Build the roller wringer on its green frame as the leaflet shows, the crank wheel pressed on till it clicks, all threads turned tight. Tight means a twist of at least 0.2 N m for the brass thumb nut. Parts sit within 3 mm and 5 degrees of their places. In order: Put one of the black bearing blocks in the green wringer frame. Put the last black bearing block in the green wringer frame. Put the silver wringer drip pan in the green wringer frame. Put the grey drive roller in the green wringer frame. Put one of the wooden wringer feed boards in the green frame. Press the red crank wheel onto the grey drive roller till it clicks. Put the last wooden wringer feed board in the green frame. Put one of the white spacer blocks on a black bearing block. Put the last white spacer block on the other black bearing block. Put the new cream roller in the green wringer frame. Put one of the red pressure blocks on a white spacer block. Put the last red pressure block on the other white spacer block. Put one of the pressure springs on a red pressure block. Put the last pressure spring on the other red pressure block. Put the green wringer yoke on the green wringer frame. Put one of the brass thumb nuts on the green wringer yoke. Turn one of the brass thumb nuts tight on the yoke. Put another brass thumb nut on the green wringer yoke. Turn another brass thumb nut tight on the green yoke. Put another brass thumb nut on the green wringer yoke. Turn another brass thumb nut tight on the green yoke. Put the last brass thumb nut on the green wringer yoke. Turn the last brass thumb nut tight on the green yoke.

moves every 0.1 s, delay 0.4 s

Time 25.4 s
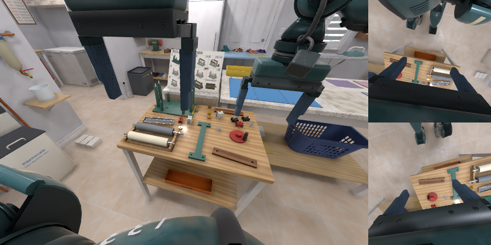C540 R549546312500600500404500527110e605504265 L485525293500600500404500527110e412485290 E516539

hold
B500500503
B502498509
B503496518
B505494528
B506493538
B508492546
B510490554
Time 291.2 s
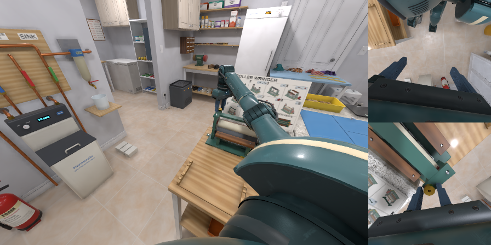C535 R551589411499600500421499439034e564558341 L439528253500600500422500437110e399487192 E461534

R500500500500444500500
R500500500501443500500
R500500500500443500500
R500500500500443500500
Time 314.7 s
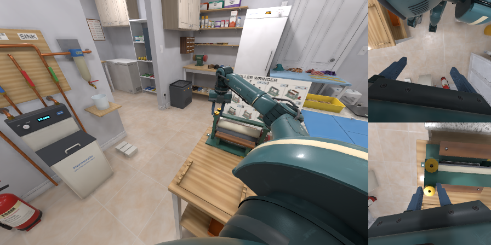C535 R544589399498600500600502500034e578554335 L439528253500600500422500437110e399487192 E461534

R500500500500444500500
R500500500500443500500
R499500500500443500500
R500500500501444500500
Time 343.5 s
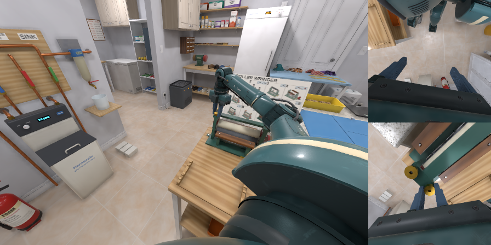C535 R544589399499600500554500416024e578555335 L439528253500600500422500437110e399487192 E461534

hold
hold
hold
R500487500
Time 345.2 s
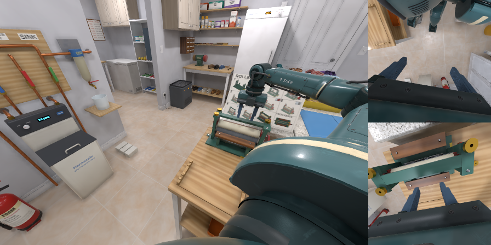C535 R579583375499600500590501457050e607528306 L439528253500600500422500437110e399487192 E461534

R545505470500478499500e508495466
R546505469500479499500e508500466
R545507469499479500500
R542511470499480500500
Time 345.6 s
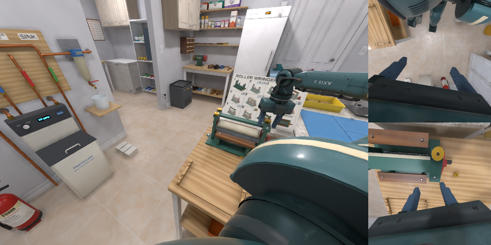C535 R598586362499600501599501486050e612520289 L439528253500600500422500437110e399487192 E461534

R534522477500484500500
R525534483500488499500
R513542491500493499500e504515500
R505543497
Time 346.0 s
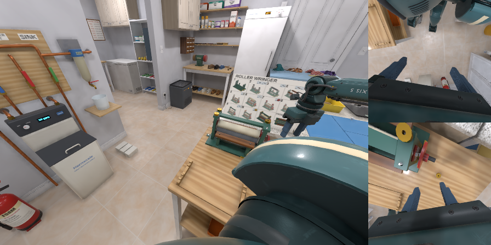C535 R617590349498600500599501516050e615520275 L439529253500600500422500437110e399487192 E461534

R500543500
R500541500500500500500
R499534500
R500524500
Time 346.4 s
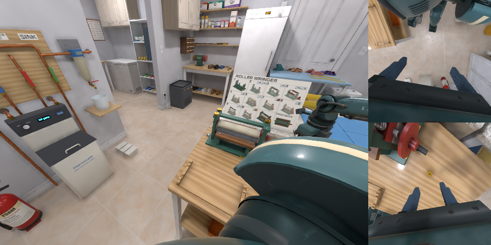C535 R623606345499600501596501528050e616525274 L439528253500600500422500437110e399487192 E461534

R500512500
R500504500
hold
hold
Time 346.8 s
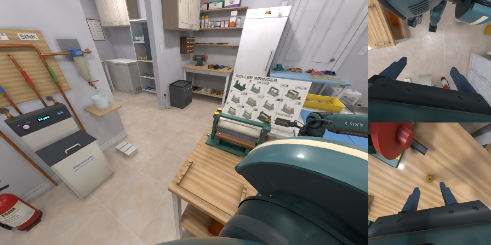C535 R623620345499600501596501528050e616529279 L439528253500600500422500437110e399487192 E461534

hold
R500510500
R500521500e501511506
R499528500
R500528500
R500524500499500501500
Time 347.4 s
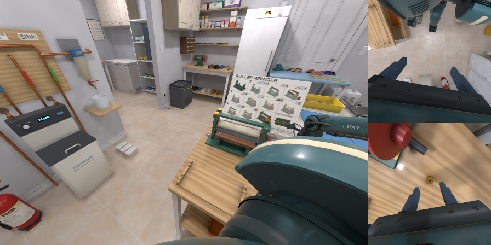C535 R623622345499600501596501528050e616530280 L439528253500600500422500437110e399487192 E461534

R500518500
R500510500
hold
hold
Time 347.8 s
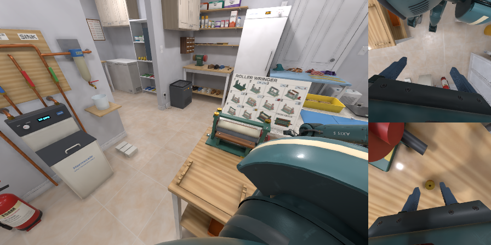C535 R623633345499600500596501528050e616535284 L439528253500600500422500437110e399487192 E461534

R500500500500500499467
R500500500
hold
hold
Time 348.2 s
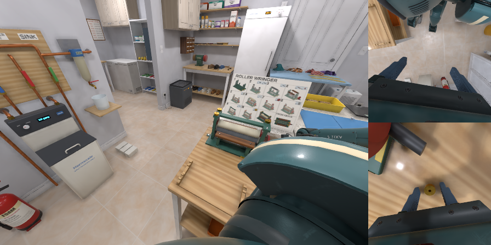C535 R623637345498600500596502528050e616536286 L439528253500600500422500437110e399487192 E461534

hold
hold
hold
hold
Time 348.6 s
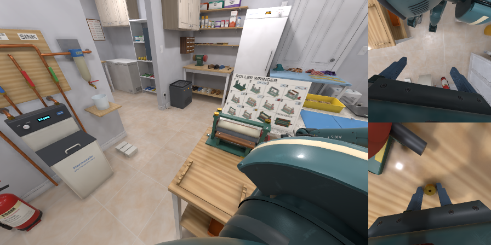C535 R623637345499600500596501528026e616536286 L439528253500600500422500437110e399487192 E461534

R500487500500500500490
R500473500
R501459500e502488480
R500452500e501486479
R500447500
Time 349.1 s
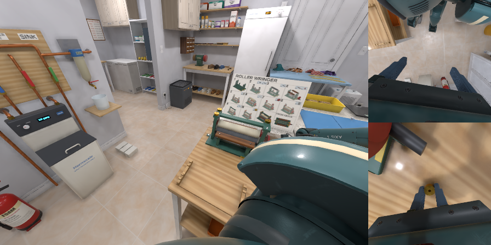C535 R623635345499600500596501528024e616535285 L439528253500600500422500437110e399487192 E461534

R499448501500498500500
R496449505500491500500
R490453510500483500500
R485466515500475500500e499498505
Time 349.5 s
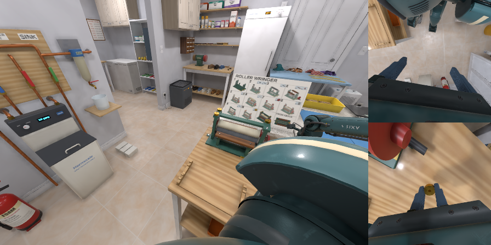C535 R623615345499600500596501528024e616528277 L439528253500600500422500437110e399487192 E461534

R482478518499469500500e500504511
R480485520499466500500e500506514
R480487519500466500500
R480487519500467500500
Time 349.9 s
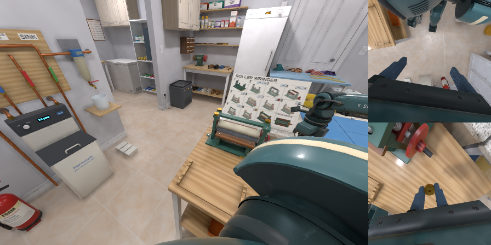C535 R620596348499600500587500549024e616524275 L439528253500600500422500437110e399487192 E461534

R480486519500467500500
R480487519500467500500
R480487518500466500500
R480487518500467500500e497509519
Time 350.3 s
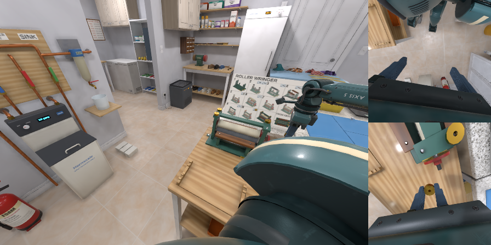C535 R611590356499600500554500584024e615526282 L439529253500600500422500437110e399487192 E461534

R481488518500469499500
R486495514500476499500
R490502509500483500500
R495506505501491500500
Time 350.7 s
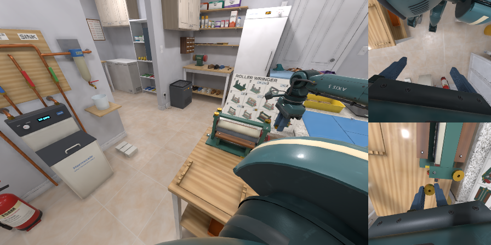C535 R603584364499600500507500600024e614528290 L439529253500600500422500437110e399487192 E461534

R498507502
R500506500500500500500
R500503500
hold
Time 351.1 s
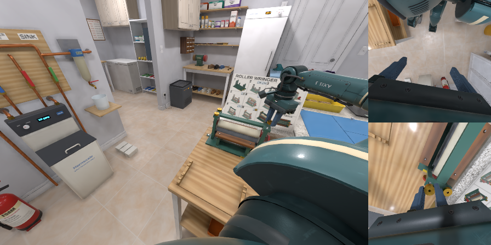C535 R598584368500600501480499598024e613530294 L439529253500600500422500437110e399487192 E461534

hold
hold
hold
hold
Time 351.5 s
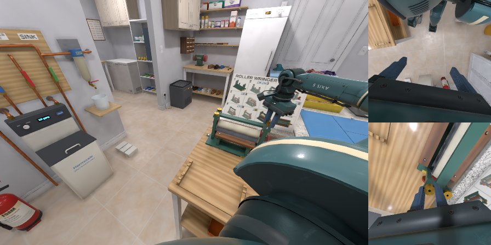C535 R598586368500600501480499598024e613530294 L439529253500600500422500437110e399487192 E461534

R500502499
R500504499
R501505499500500501500
R501506499
R500506500
R499505500
R499506500
R500499500
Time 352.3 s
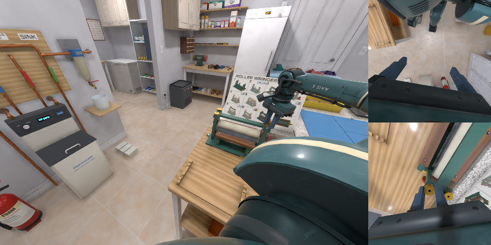C535 R598587368499600501480499598024e613530294 L439529253500600500422500437110e399487192 E461534

hold
hold
hold
hold
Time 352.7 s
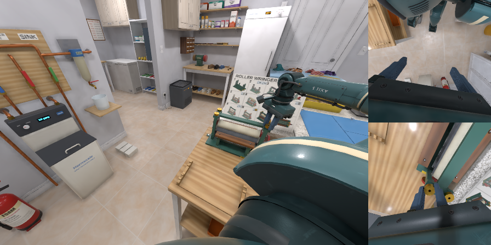C535 R598589368499600501481499598024e613530294 L439529253500600500422500437110e399487192 E461534

hold
R499497500
R499495499
R499495499
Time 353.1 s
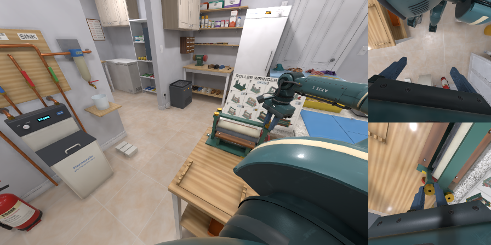C535 R598588368499600501480499598024e613530294 L439528253500600500422500437110e399487192 E461534

hold
hold
hold
hold
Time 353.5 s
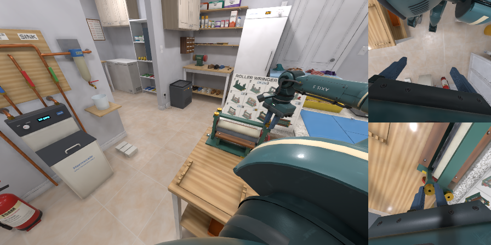C535 R598587368499600501480499598024e613529294 L439529253500600500422500437110e399487192 E461534

R500500500500499500500
hold
hold
hold
R500501500
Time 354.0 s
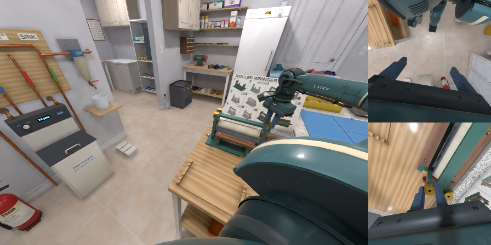C535 R598587368499600501480499598024e613529294 L439529253500600500422500437110e399487192 E461534

R500504501
R500505501
R501506500
R501506500
R500506500
R500500500500500500500
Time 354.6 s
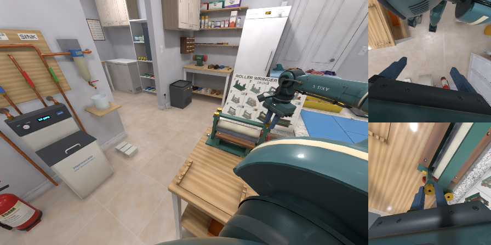C535 R598588368499600501480499598024e613530294 L439529253500600500422500437110e399487192 E461534

hold
hold
hold
hold
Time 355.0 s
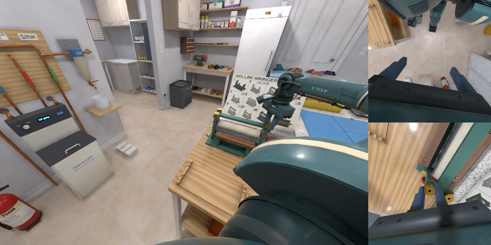C535 R599589369499600501480499598024e613530294 L439529253500600500422500437110e399487192 E461534

hold
R499500500500522500500
R499500500500545501500
R499501500500554501500
R499501500500555501500e500499499
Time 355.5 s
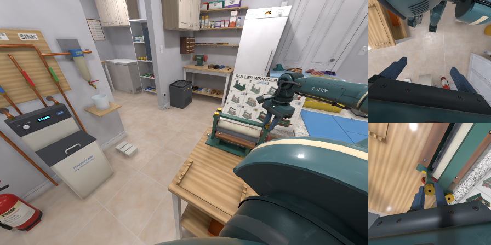C535 R598589368499600501480499598024e613530294 L439529253500600500422500437110e399487192 E461534

R499501500500555501500
R499501500500555501500
R499501500501555501500
R499501500501555502500
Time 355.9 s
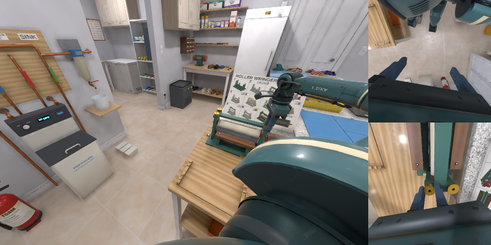C535 R599589368499600501549500587024e612528295 L439529253500600500422500437110e399487192 E461534

R499501500501555502500e500498499
R499501500500555501500
R499501500500554501500
R499501500501555501500
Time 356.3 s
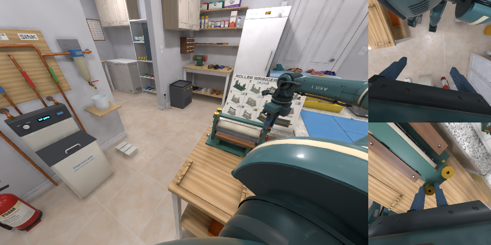C535 R598589368499600501597501525024e612526295 L439529253500600500422500437110e399487192 E461534

R499501500501555502500e499496500
R499501500501556502500
R499501500501555502500
R499501500501555502500e499496500
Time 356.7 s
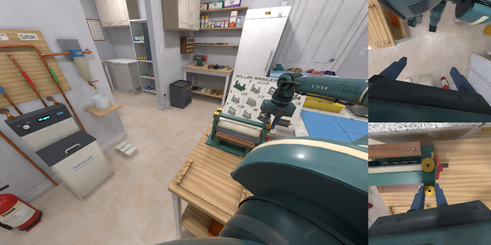C535 R599589368500600501586501449024e611524295 L439529253500600500422500437110e399487192 E461534

R499501500501555502500
R499501500501555502500
R499501500501555501500e498494500
R499501500500555501500
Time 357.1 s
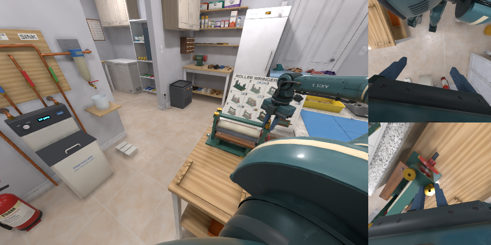C535 R599589368500600501522501402024e611522295 L439529253500600500422500437110e399487192 E461534

R499501500501555501500
R499501500501552501500e498495500
R499501500501533501500
hold
